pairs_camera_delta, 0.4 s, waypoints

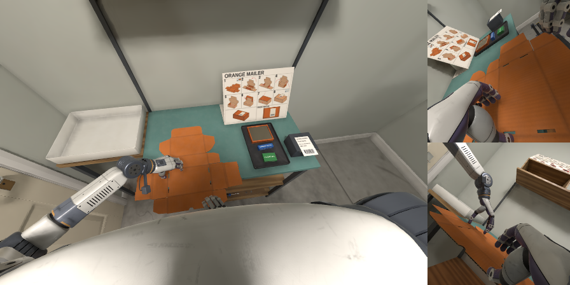R -25 281 620, -42 -14 90, -39 -87 -31, 40, tips 15 19 125, 21 74 125, 4 74 125, -12 75 122, -27 77 109. L -204 150 710, 3 50 87, -87 44 -22, 70, tips 15 -4 125, 21 -89 126, 4 -89 126, -12 -90 122, -27 -89 109. Base. Head -9 57. Camera 1567, 0 -54 -84

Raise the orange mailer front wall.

R: position x=-1 y=+27 z=+27 rotation rx=+4.0 ry=-3.2 rz=-0.2 grip=-1 thumb thumb_x=+0 thumb_y=+0 thumb_z=+0 index index_x=+0 index_y=+0 index_z=+0 middle middle_x=+0 middle_y=+0 middle_z=-1 ring ring_x=+0 ring_y=+0 ring_z=+0 little little_x=+0 little_y=-1 little_z=+0 | L: position x=+25 y=+15 z=+12 rotation rx=-2.4 ry=+6.9 rz=+14.1 grip=+1 thumb thumb_x=+0 thumb_y=+0 thumb_z=+0 index index_x=+0 index_y=+0 index_z=+0 middle middle_x=+0 middle_y=+0 middle_z=+0 ring ring_x=+0 ring_y=+0 ring_z=+0 little little_x=-1 little_y=-2 little_z=+0 | base forward=+0 left=+0 turn_left=+0.0 | head pan=+0.1 tilt=+0.0
